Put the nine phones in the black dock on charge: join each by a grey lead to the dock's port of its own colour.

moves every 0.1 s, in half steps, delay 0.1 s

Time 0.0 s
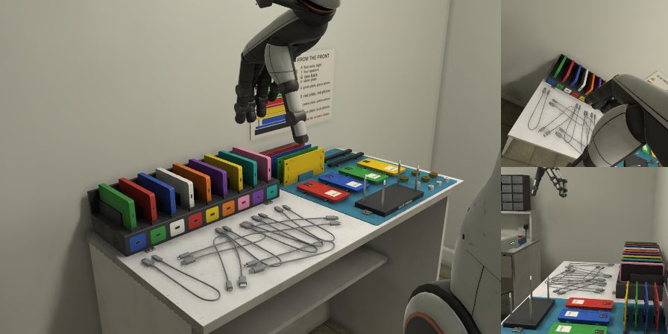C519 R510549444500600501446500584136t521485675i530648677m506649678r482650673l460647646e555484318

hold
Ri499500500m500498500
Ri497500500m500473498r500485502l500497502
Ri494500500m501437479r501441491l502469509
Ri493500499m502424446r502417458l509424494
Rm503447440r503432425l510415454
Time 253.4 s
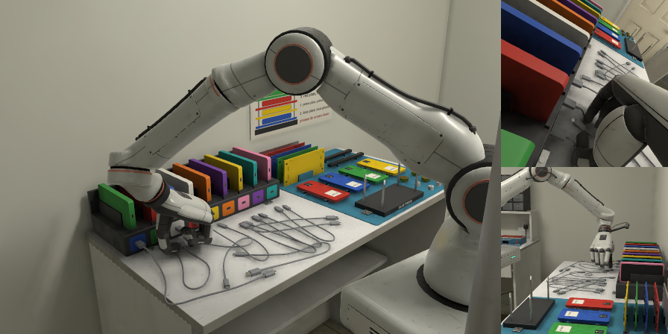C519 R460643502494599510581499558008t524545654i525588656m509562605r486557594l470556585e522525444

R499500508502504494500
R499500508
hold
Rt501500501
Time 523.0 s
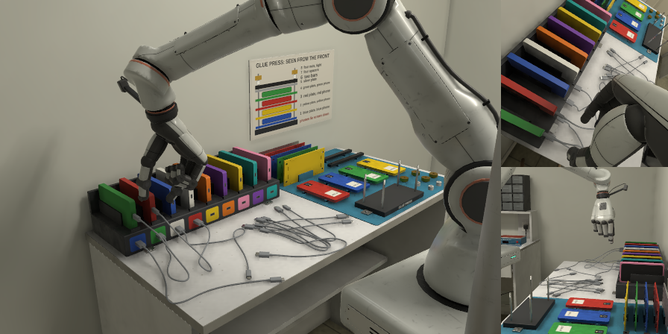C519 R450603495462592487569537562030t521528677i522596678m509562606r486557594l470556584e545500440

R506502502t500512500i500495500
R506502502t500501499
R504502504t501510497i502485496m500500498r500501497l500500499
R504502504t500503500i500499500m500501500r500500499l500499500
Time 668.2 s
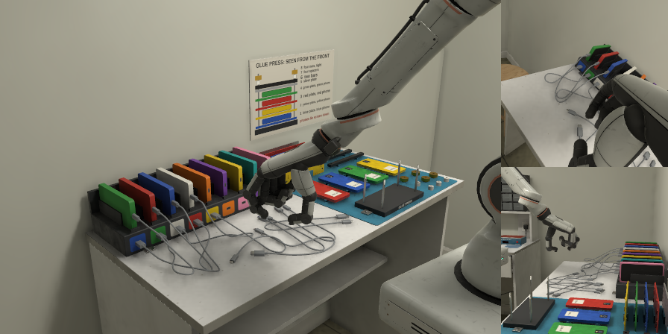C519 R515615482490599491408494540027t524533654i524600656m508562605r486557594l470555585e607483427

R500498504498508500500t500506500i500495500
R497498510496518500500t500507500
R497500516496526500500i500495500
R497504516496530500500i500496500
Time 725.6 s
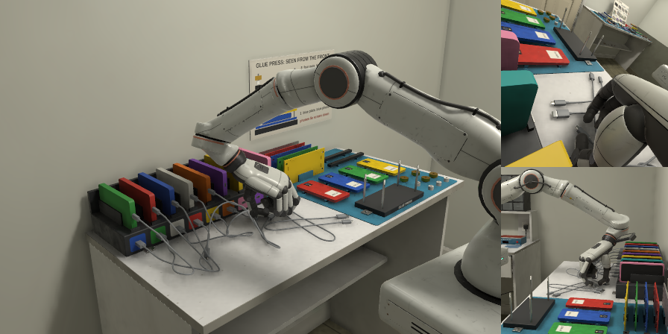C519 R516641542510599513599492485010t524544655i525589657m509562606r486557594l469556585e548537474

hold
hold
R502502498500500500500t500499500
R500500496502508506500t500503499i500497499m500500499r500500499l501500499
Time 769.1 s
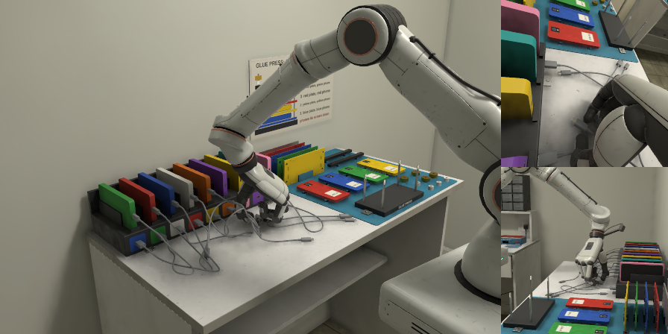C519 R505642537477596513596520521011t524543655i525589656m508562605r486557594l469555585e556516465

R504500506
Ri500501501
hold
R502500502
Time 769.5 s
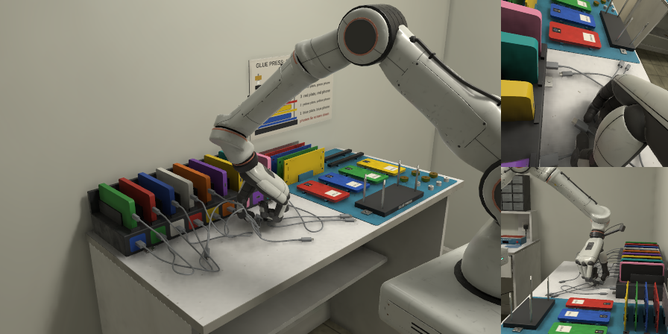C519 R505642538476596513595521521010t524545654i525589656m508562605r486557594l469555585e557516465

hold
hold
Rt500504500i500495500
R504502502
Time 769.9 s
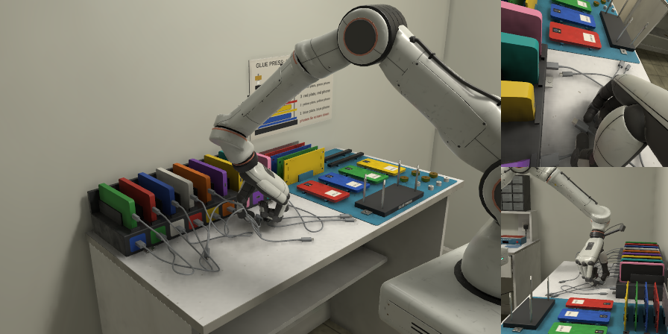C519 R505642538476596513595521521010t524545654i525589656m508562605r486557594l469555585e557516465

hold
Rt501503500i501495500
Rt500502500i500495500
Rt500502500i500495500
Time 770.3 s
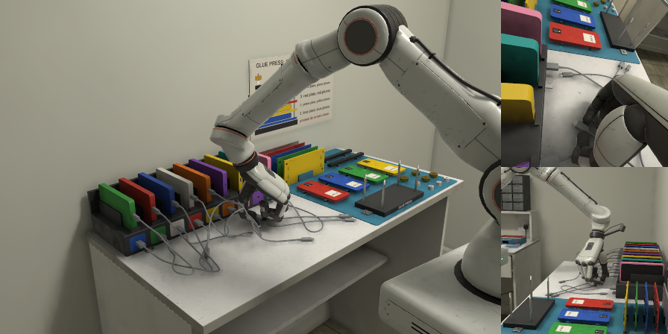C519 R506642538476596513596521521003t524549654i525585657m508562605r486557594l469555585e557516465

Rt500498500i500499499
R500504498t501501499i501497498m500500499r500500499l501500499
Rt501504498i501494497m500500496r500500496l501501497
Rt501506498i501493498m500500495l501501496
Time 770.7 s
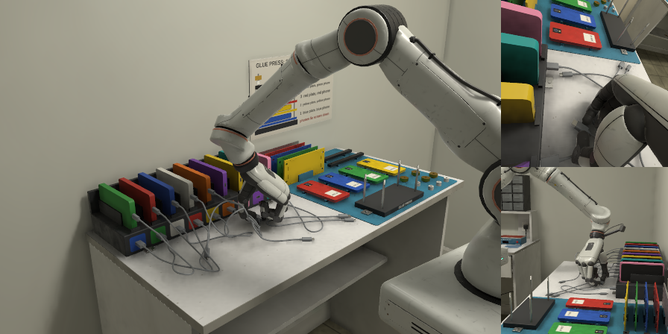C519 R506642538476596513595521521003t524549654i526583656m509562605r486557593l470555584e557516465

Rm500500495r500500496l501501496
Rm500500496r500500496l501501496
Rt500504499i500497499m500500496r500500496
Rt500503499i500498499m500500496r500501496l500501497
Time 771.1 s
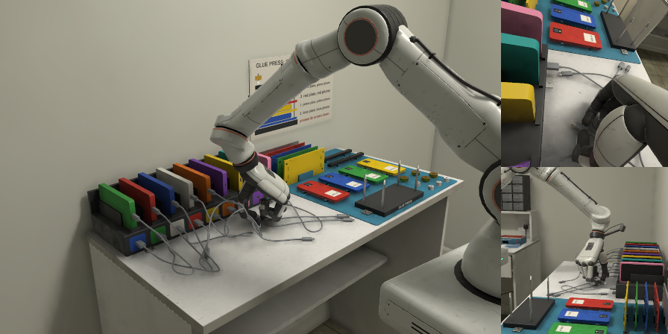C519 R505642538476596513595521521000t525550654i526581656m509562598r486557587l470557579e557516465

Rm500500496l500501497
hold
Rm500501500r499502499l501500500
R502502498r499501500l500500501
R502500498m500500502r499501501
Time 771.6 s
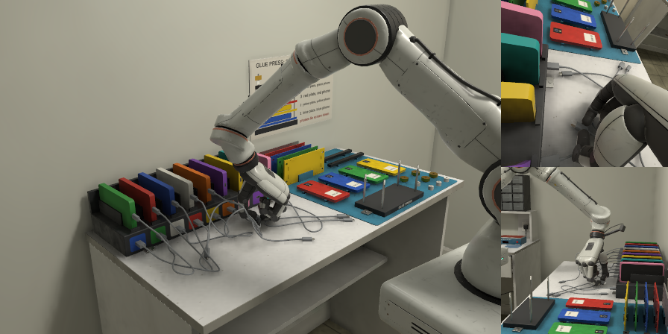C519 R505642538476596513595521522000t525550653i526581655m509562594r486558584l470558576e557516465

R502496498l500499501
R502490498i500497499r500500501
R506484502498496498500i501496499l501500500
R517482517499484492500t501504499i501495498m500501499r500501499
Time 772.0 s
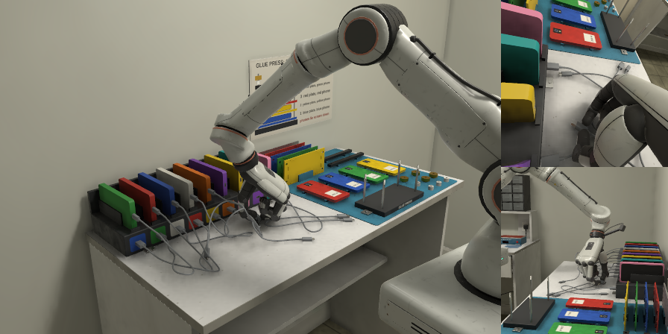C519 R505641538476596513595521521000t525551653i526581656m509562596r486559585l469557577e557516465

R526486530501472488500t500505499i501494498m500501498r500501498l501501498
R531494539503468482500i501494497m500501497r500501497
R531498541508470481500t500506498i501493496m500500497r500501497l500501498
R527502538509470483500t500507498i501492496m500500497r500501497l500501498
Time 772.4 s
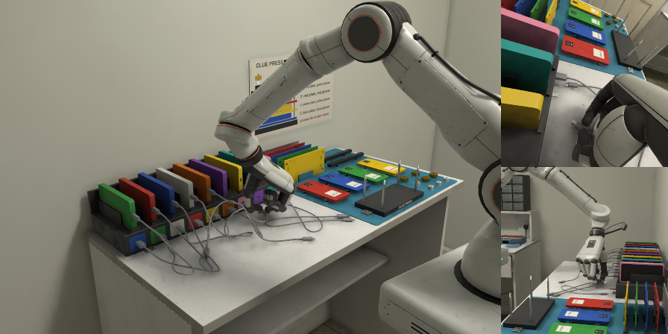C519 R510639544483598509592513538000t525552654i526581657m509563594r486559583l470558576e559515466

R524506530511474485500
R513510515511484487500m500501498r499501498l500500498
R502510502509492491500
R498504498504498496500t501505498l500500499
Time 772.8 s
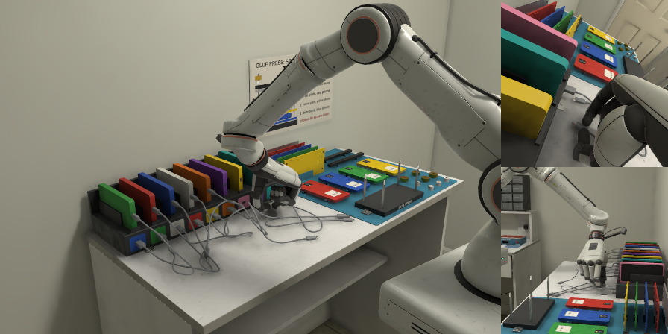C519 R515640550492599513584500555000t525553654i525582658m509563590r486560581l469559573e558516467

R500500498t500503499i501494497m500500499r500501499
Rt500501499i501495497m501500500l501500500
Rm500499501r500500501l501500501
Rm500499502r500499502l501499502
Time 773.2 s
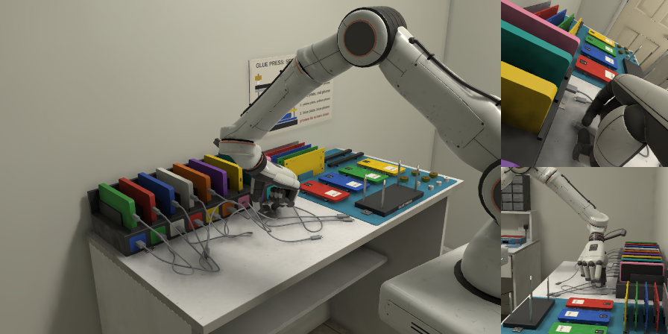C519 R515641550494599514583497555000t525552654i525581658m509564589r486561580l468559572e557517466

Rt500502500i501497498m500499503r500499502
R502504500t500501500m500500503r500499502l501499502
R502510500m500500504r500499503l501499503
R502512498
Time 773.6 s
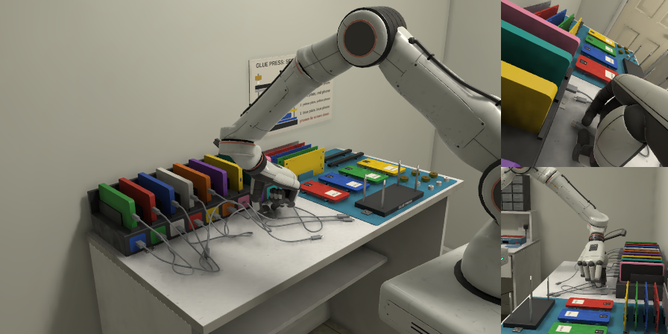C519 R515642550494599514583497555000t525551654i526581657m509563592r486560582l469558574e557517467

R504512498m500500502r500499502
R504510498
hold
hold
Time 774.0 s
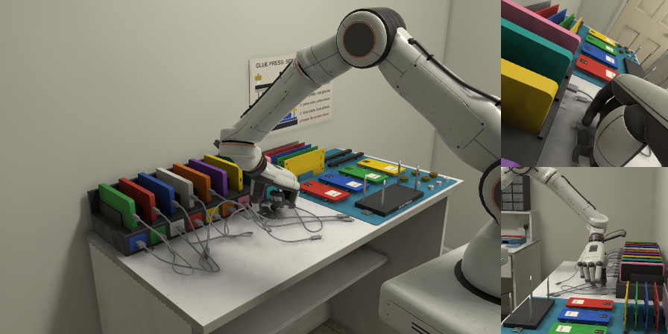C519 R515642550494599515583497555000t525550654i526580655m509563595r486559585l469557577e557517467

hold
Rt500503500
Ri499499501
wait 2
R502498500500500500500
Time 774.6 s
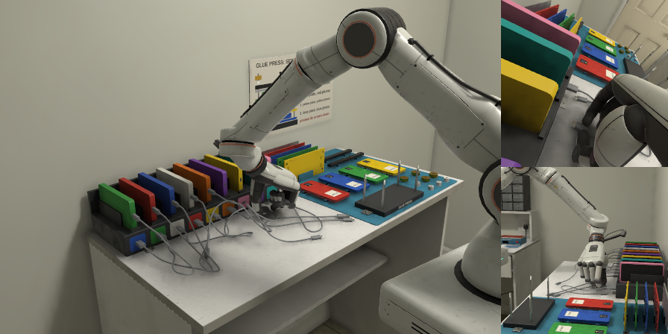C519 R514642551494599515583497555000t524550654i526581656m509563595r486559585l469557577e557517467

hold
Rt501503499i500498500m500500501l501500501
hold
hold
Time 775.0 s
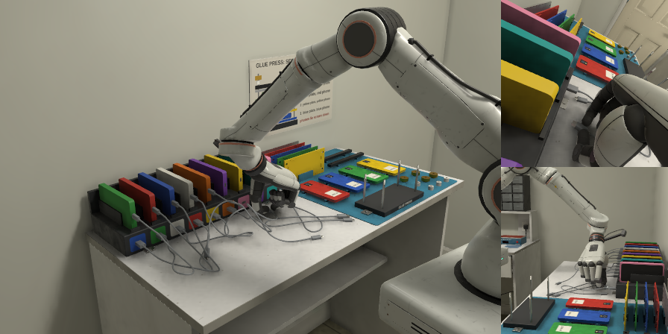C519 R514642551494599515583497555000t524551654i526581657m509563596r486559585l469557577e557517467

R502498498
hold
hold
hold
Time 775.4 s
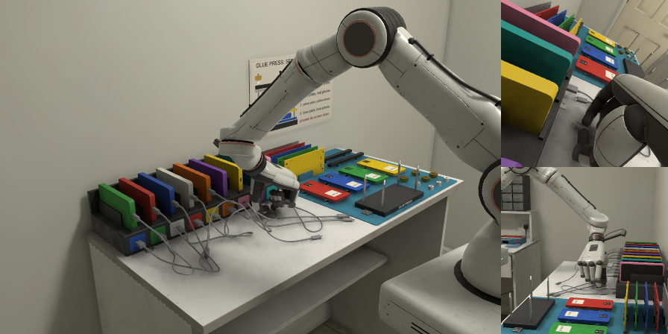C519 R514642551494599515583497555000t525552654i526581657m509563596r486559585l470557578e557517467

Ri500498499
Rt500501500i500499500
Rt500499500i500501500
Rt500498500i500502500
Rt500497500i500503500
Rt500497500i499503500
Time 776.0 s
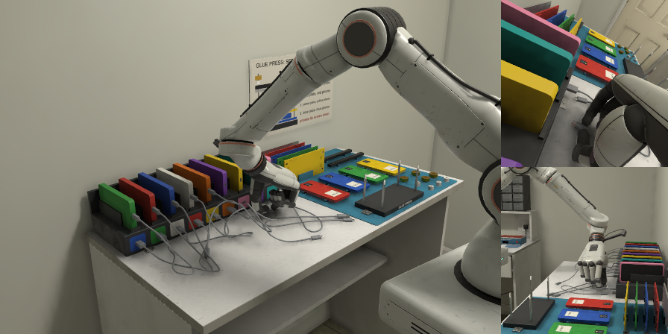C519 R514642551494599515583497555001t525550654i526583657m509563596r486559585l470557578e557517467

R502498500t500497500
Rt500499500i500502499m500500503r500500503l500500502
Rm500498505r500499506l501498504
Rt500500501m500498506r500499506l500499505
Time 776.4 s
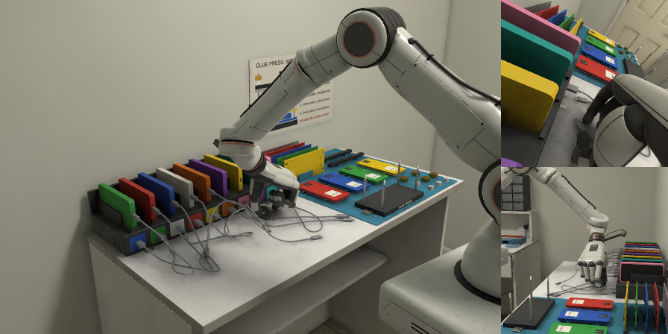C519 R514642551494599515583497555005t525548654i525586657m509562598r486558587l469557579e557517467

R502500500m500499505r500499504l501499503
R504504498r500500503l500500502
R504506496m499501502
R504500498r500500501l500500501
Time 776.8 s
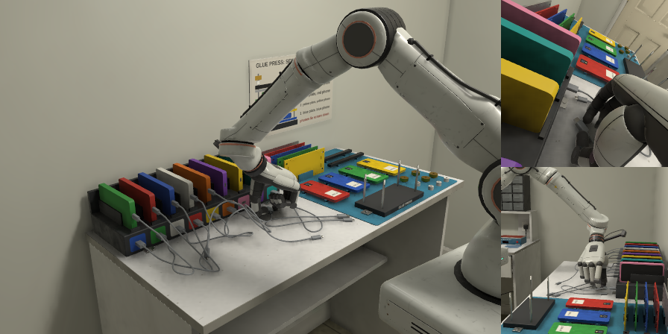C519 R515642550494599515583497555005t525547655i525587657m509561604r486557593l470555583e557517467

R502490498
R502484500
R502482498498500500500
R502484500i500499500
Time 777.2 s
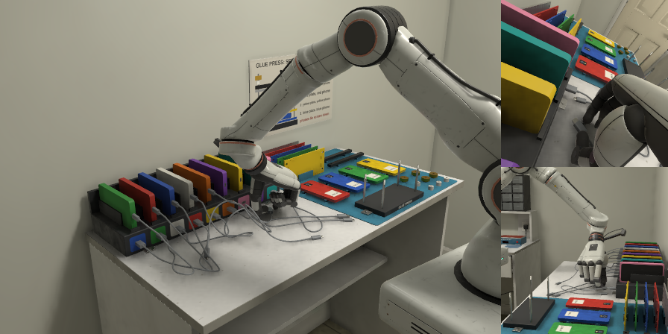C519 R515641550494599515583497555005t525547655i525587657m509561604r486557594l469555584e557516466

R502488500m500500501
hold
Rl501500501
hold
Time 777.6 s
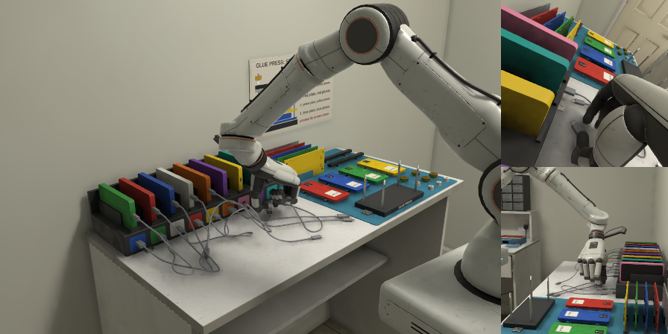C519 R515639550494599514583497555005t525548655i525586657m509561605r486557594l469555584e558516466

hold
hold
hold
R500498500500512500500t500495500i499504500
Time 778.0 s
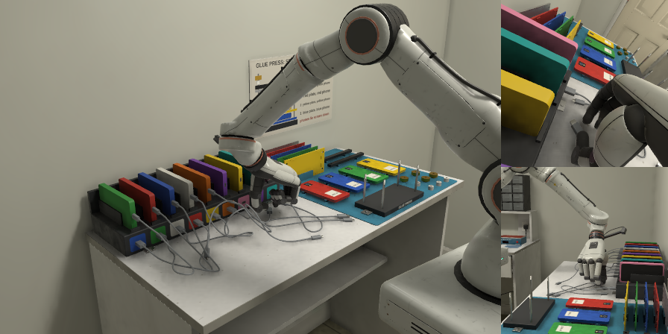C519 R515639550494599514583497555005t525548655i525586657m509561605r486557594l470555585e558516466

R500498500500526502500t500494500i499505500
R498498500500532502500
R500500500500532502500
R500500502500532502500
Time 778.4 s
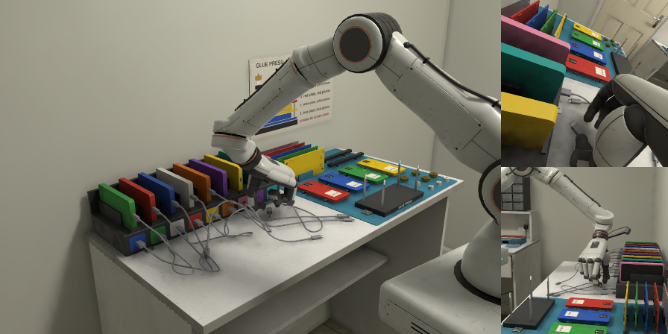C519 R514639550496599515592498539013t525542655i525591657m509561605r486557594l470555585e556519468

R500500502500530504500
R500498502500530504500
R500498502500530502500
R500500502500532502500
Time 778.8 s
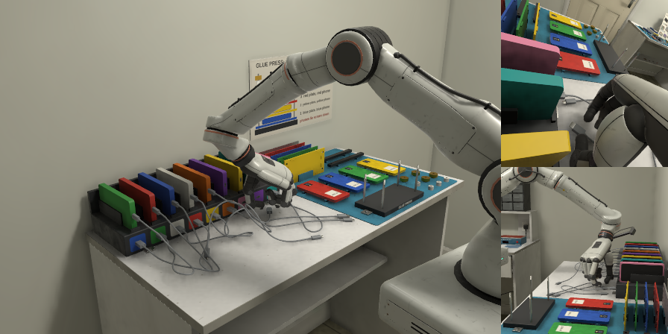C519 R514639551497599516599500516013t525542655i525591657m509561605r486557594l470555585e553526471

R500500500500528502500
R502502500500518502500
R502504500
hold
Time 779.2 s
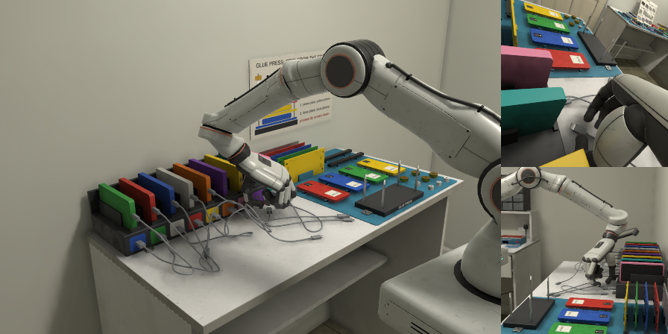C519 R514640551499599516600501499013t525542655i525591657m509561605r486557594l470555585e551532474

hold
hold
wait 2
R504504500498500502500
R504508502498498502500
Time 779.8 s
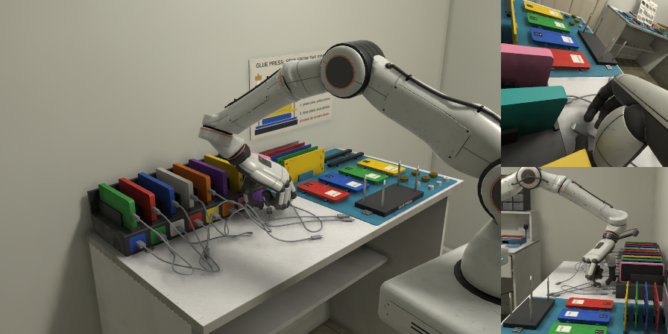C519 R513640551499599516600501499013t525542655i525591657m509561605r486557594l470555585e551532475

R504510502
R502508498
R502506498
R502506498
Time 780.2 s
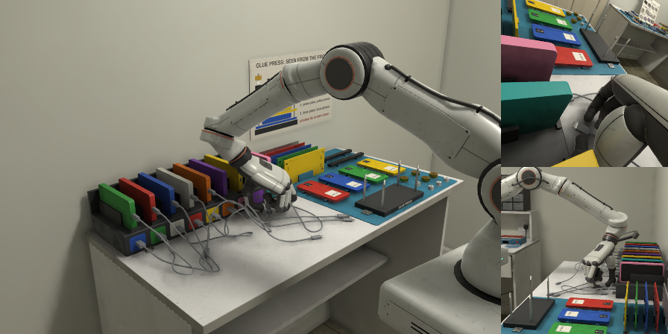C519 R514642552498599515600502500013t525542655i525591657m509561605r486557594l470555585e551533475

hold
hold
Rt500506500i500497500
R502502498500502500500t500508500i501495500
R502504498
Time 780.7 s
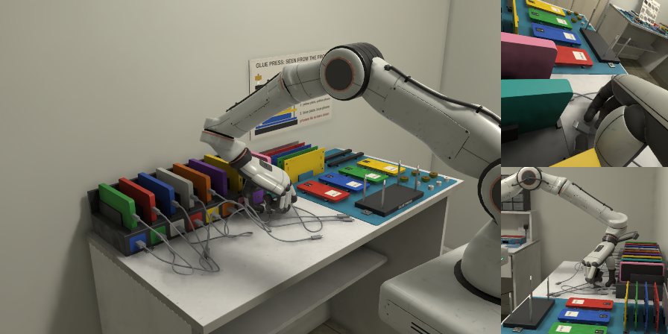C519 R514643551498599515600502500012t525543655i525591656m509561605r486557594l470555585e551533475

R502506498i500495500
Ri500496500
Ri500496500
Rt500498500i500501500
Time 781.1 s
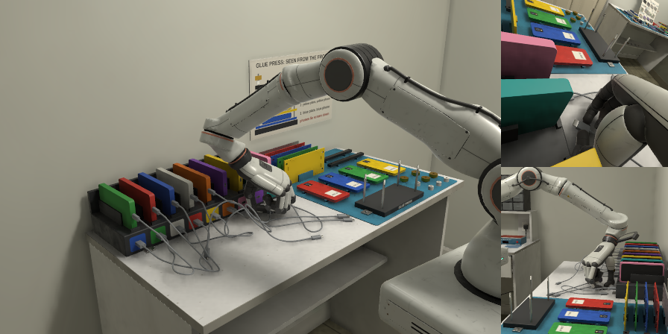C519 R514643551498599516600502499002t525550654i525585656m509561605r486557594l470555585e551534475

Rt500499500i500499500m500501500l500500499
R502504498t500502499i500497499m500500496r500500496l500501497
Rt500503499i500496499m500500495l501500496
Rm500500495r500500496l501501496
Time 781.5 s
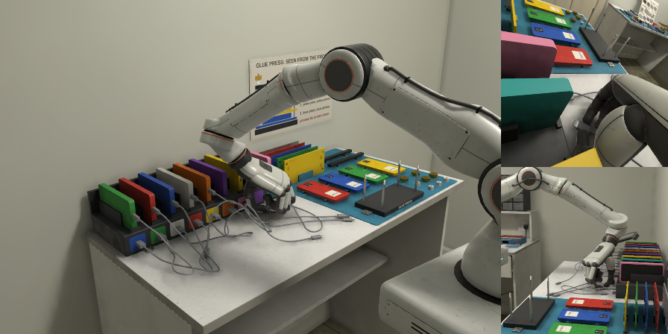C519 R514643551498599516600502499002t525550654i526584655m509562603r486557591l470556583e551534475

Rt500504499i501496499m500500495r500500496l501501496
Rm500500496r500500496
R502502498t500506498i501495498m500500496r500501496l500501497
R502496498t500509497i501492497m500500496r500501496l500501497
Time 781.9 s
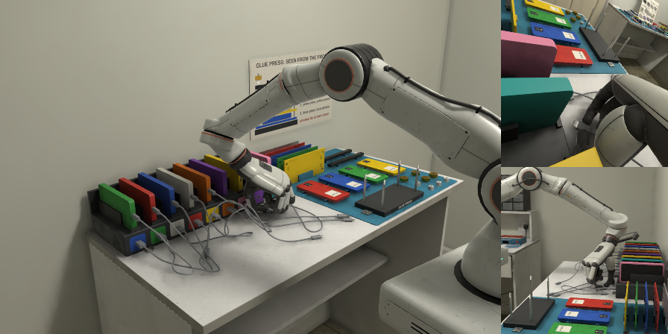C519 R514643551498599516600502499001t525550653i526583655m509562597r486557586l470557578e551534475

R502488498t501510496i501491496m500500496r499501496l500501497
R504476496500492502500t501510496i501490496m500501496r499501496l500501497
R509468493500482502500t501507497i501493497m500501497l500501497
R515466491500474502500t501506498i501494498m500501497r500502498
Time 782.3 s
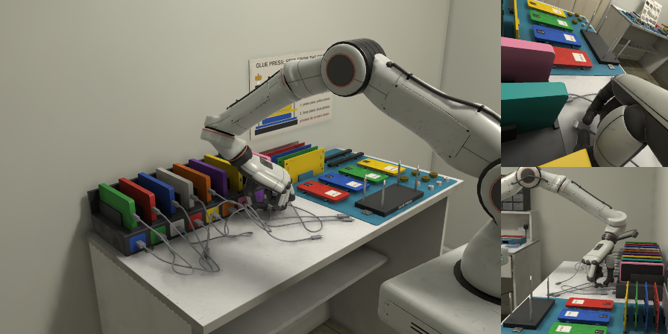C519 R514640551497599515600503503000t525551654i526583656m509562591r486559582l469558574e552531474

R519468489500470500500t501507497i501493497m500502498r500502498
R523472486500470500500t501508497i502492497
R526478482500470500500t501509496i502490495r499501499
R530486480500470500500t501511496i502489495
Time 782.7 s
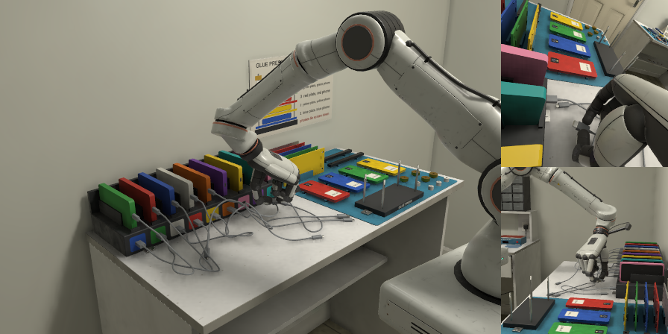C519 R518635548493599514597503525001t525551654i526583656m509564589r486560580l469559572e557519469

R530492480500470500500
R528498482498470500500
R525500484498468500500t501511495
R521506488500470500500
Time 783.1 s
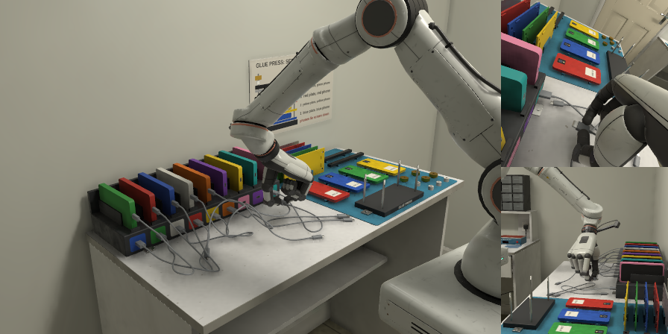C519 R523634544490599511588504547001t525551654i526583656m509564589r485560580l469559572e564508463

R517508489500472502500
R508508495500476502500
R504506498500482502500
R502502498500490500500
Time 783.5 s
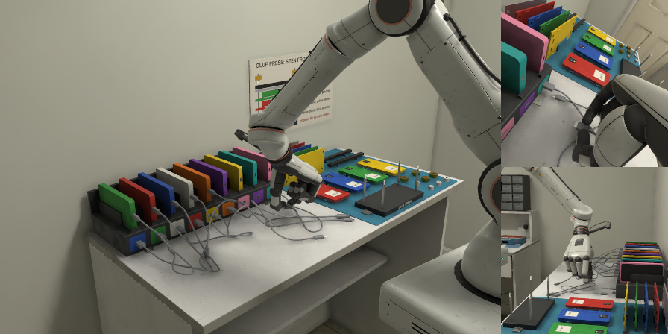C519 R525636542487599509576505564001t525551654i526583656m509564589r485560580l469559572e569503460

Rt502509496i502490495r500501499
Rt501506498i501494497
Rt501504498i501495498l500501500
hold
